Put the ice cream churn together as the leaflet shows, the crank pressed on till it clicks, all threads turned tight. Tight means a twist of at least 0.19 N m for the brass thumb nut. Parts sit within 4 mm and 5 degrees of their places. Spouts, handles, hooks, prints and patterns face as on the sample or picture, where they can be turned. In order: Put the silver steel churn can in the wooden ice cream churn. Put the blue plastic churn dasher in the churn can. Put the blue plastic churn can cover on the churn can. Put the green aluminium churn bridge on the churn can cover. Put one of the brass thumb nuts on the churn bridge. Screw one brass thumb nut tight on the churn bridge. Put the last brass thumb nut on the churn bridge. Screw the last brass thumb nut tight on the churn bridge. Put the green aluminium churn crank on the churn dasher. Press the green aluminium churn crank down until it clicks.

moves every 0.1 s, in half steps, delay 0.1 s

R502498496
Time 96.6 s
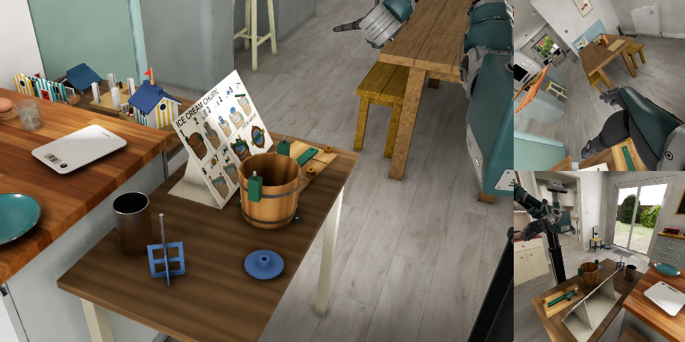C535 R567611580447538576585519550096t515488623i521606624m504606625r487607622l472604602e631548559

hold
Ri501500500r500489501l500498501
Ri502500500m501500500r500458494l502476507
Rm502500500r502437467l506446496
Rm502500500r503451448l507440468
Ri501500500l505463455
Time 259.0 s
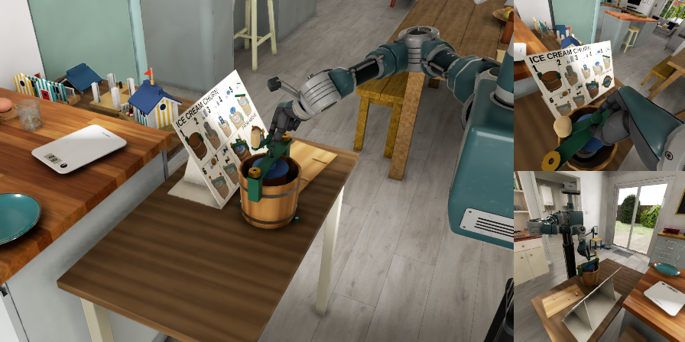C535 R512664526461592497493500600011t515528624i516563625m506545562r490543556l478542551e602611545

R503510497
R502508496
R502510496
R500510497
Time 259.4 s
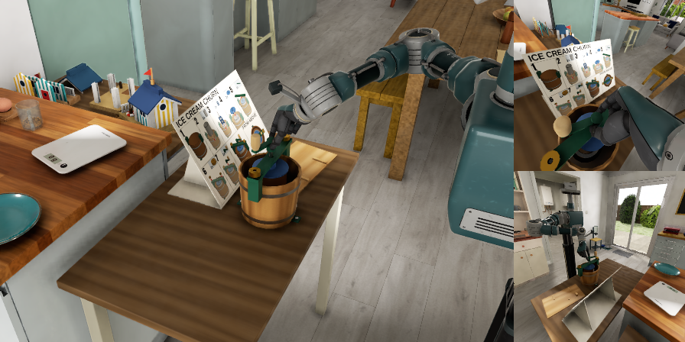C535 R512666526460592497493500600011t516527624i516563625m506545562r490543556l478542551e603612545

R500510497
R500508497
R502508496
R502508496
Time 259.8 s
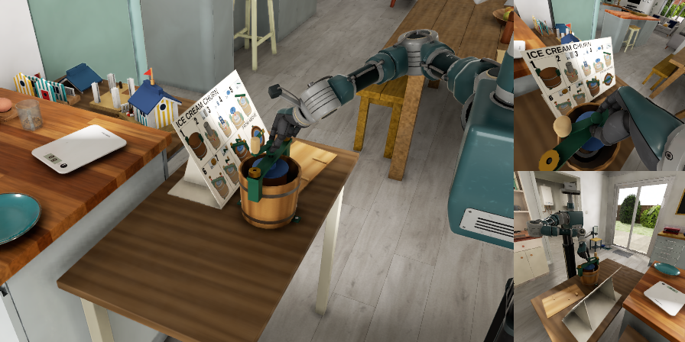C535 R512668526460592497493500600011t516527624i516563625m506545562r490543556l478542551e603613545

hold
Rt503518495i502484495
Rt503522493i503480493
Rt503525491i503477491
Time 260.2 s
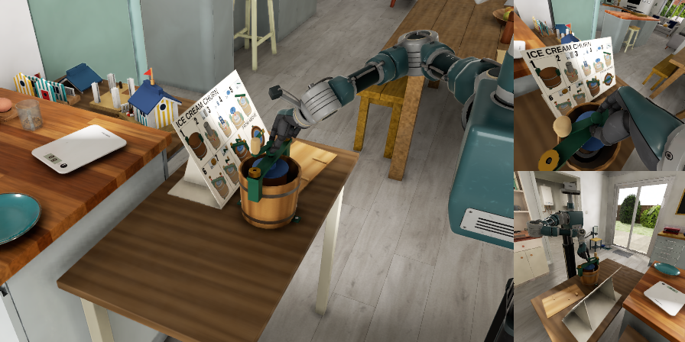C535 R512669526460592498493499600011t516528624i516563625m506545562r490543556l478542551e603614545

R500498497500500500500t504529489i505473488
hold
hold
Rt503529489
hold
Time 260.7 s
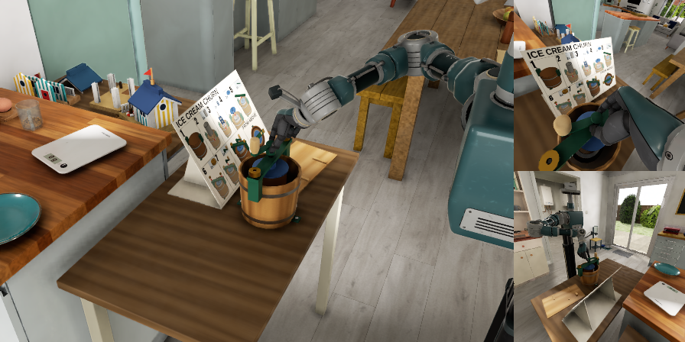C535 R512669526460592498493499600010t516528624i515563625m506545562r490543556l478542551e603614545

hold
Rt503523492i504478492r500501499l501500499
Rt502515496i502486496m500501498r500501498l500501498
Rt501506499i501494499
Rt501504499i501496499m500501500l500500499
Rt500502500i500498500m500499501r500500501l501499501
Rt500501500i500500499
Rt500500499i500501500l500500501
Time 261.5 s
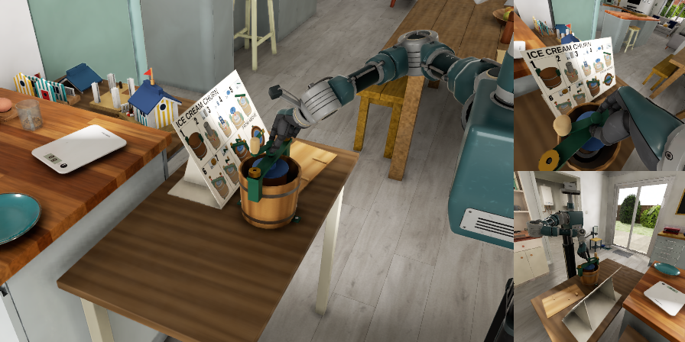C535 R512669526460592498493500600013t516526624i515565625m506545562r490544555l478542550e603614545

Rt500499500i500501500
Rt500498500i500502500
Rt500495500i500505500m500500502r500499501l501500501
Rt500494500i500507500m500499506r500498503l501499502
Rt500496500m500500507r500498507l501498505
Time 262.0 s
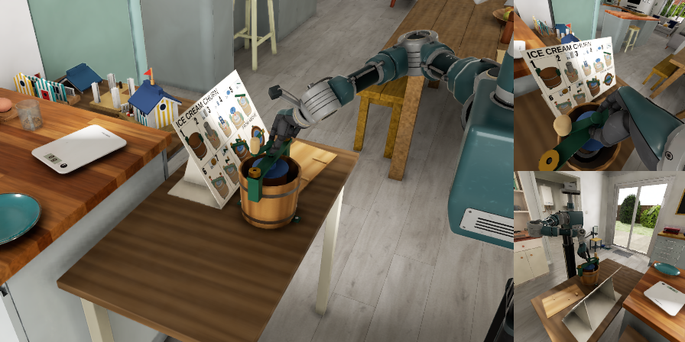C535 R512669526460592497493500600020t516522624i515570625m506544564r490543557l478542551e603614545

Rt500499500m500500507r500499504l501497505
Rm500500506l501499505
R503492497m500500502r500500502l500500503
R501482499m500500502l500500502
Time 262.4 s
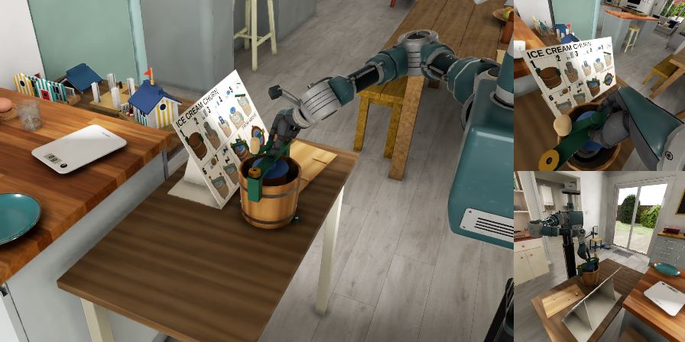C535 R512668526460592497493500600023t515521624i515573625m506544572r490541562l479540557e603614545

R500466497m500500502l500500502
R500452497r500500502
R502444496
R503446497m500500501r500500502
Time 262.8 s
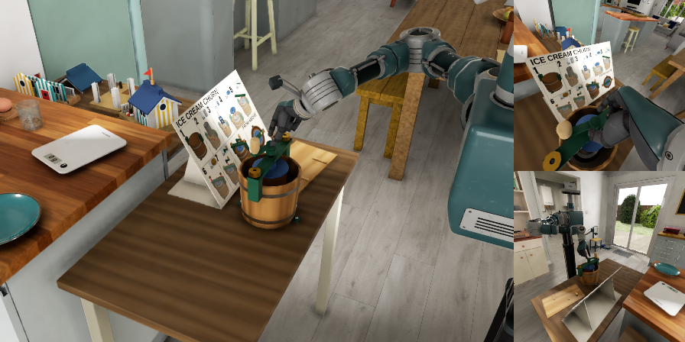C535 R512661526460592497493500600023t515521624i515573625m506544573r490541564l478539559e603612545

R500458497r500499501
R500474497r500499501
R500486497
R500494497
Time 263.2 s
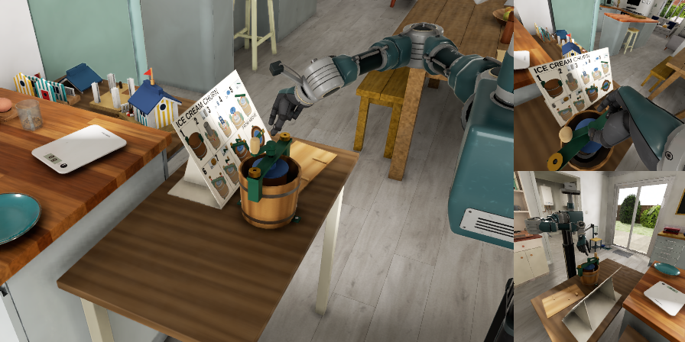C535 R512654526460592497493500600022t515521624i515573625m506544574r490540565l478540559e604609545

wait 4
R502500496
hold
hold
hold
Rt504502501i500504500m500500501
Rt527515498i500520499m499502517r500499507l500500501
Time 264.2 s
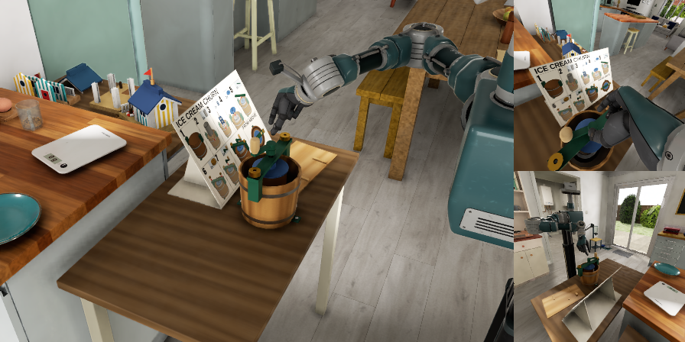C535 R512654526460592497493500600023t516521624i515573625m506544574r490540566l478540559e604609545

Rt547536486i501546490m498527545r498507532l500500516
Rt546554469i508557478m497579543r495547553l492522541
Rt520561457i509543477m499598512r490591532l481565535
Rt492550463i509522483m500578480r494589500l480575510
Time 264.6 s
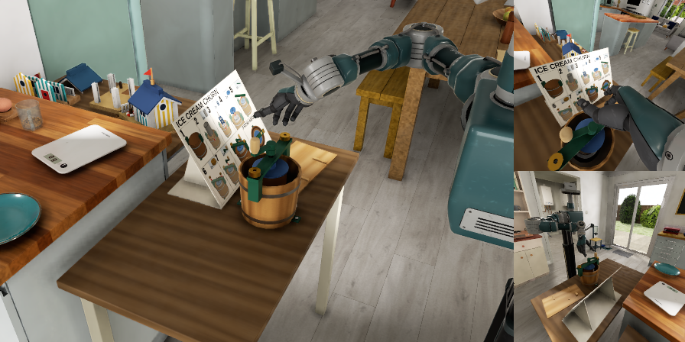C535 R512654526460592497493500600035t572575595i522633607m503617625r484588622l471565603e604609545

Rt484528479i505510490m501536478r499552481l488554487
Rt490509495i501501499m501509493l498520488
Rt498494506i494479518m500480514r501495504l500504497
Rt495479512i491445530m499431520r503451517l503480512
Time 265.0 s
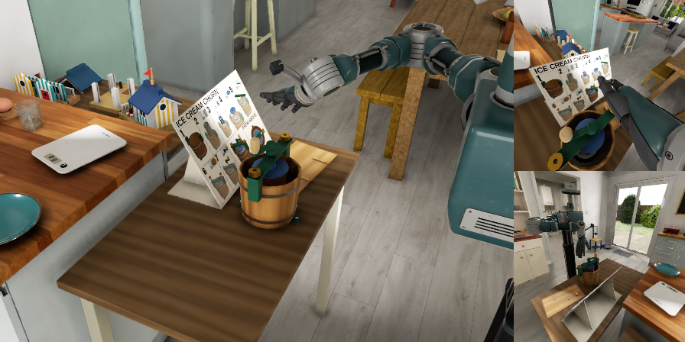C535 R513654526460592497493500600028t558602576i525640600m504651605r483639603l459617591e604609545

Rt485466511i492419522m501402487r506412495l511443510
Rt473458502i497435508m502424457r506419460l517426479
Rt472462496i500465498m503465454r504456450l513449459
Rt481477494l509481465
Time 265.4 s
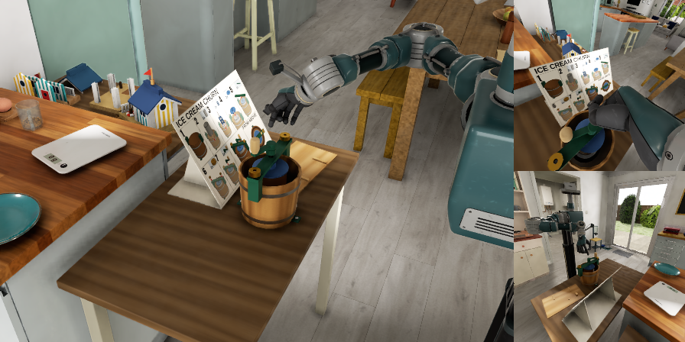C535 R512654526460592497493500600000t532556586i516555627m506545582r489541579l475540577e604609545

R500500497t489489495r501498491l503498487
Rt497498498i500497499m500499498r500500495l501500494
R500500494501500499500t498498498i501494498m500500499
R499498490504498496500
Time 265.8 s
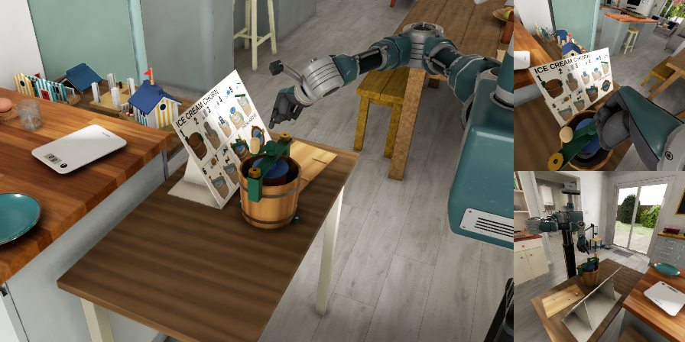C535 R512654526460592497493500600000t522546582i517552626m506543575r490540568l478539561e604609545

R495496483510496494500
R492496475518494490500i500498500e462492494
R489496467524492484500e444488488
R488494462527490482500i500499500
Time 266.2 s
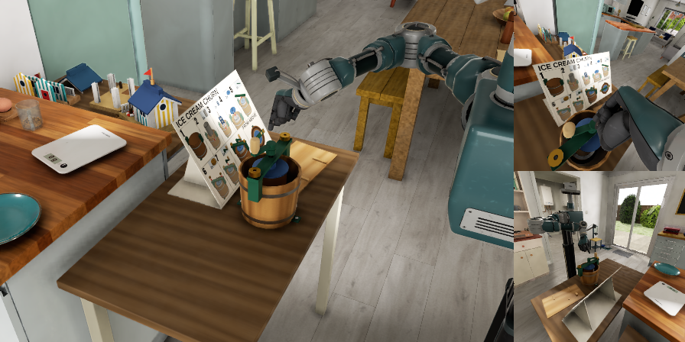C535 R511654523465594504490492599000t521545580i517548625m506544575r490540566l478539560e599609544

R488496460528488480500i500501500
R488496460528488480500
R488498462530490479500
R487498461530490479500e431484470
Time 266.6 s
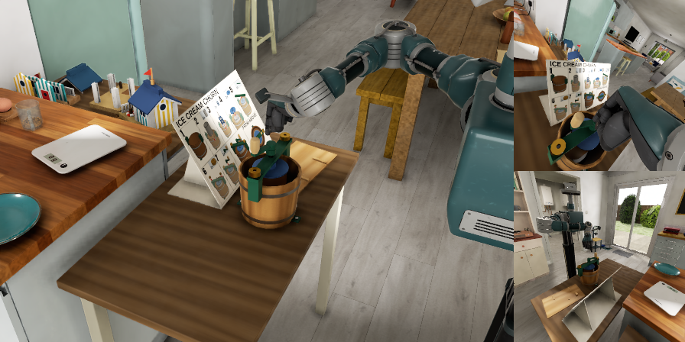C535 R509653515479595523478473594000t521544580i517548624m506544575r490540566l478539560e582606539

R489508464525490483500
R492522470521492487500
R497532481513496491500
R499528490
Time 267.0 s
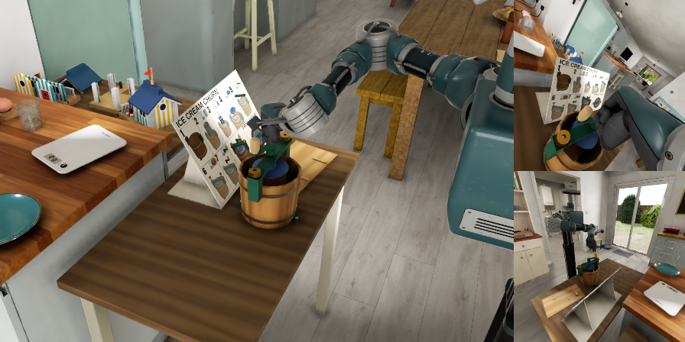C535 R507656510487593535471462588000t521544580i517548624m506544575r490540566l478539560e573605534

R493518501
R480508510
R469502517
R466500522
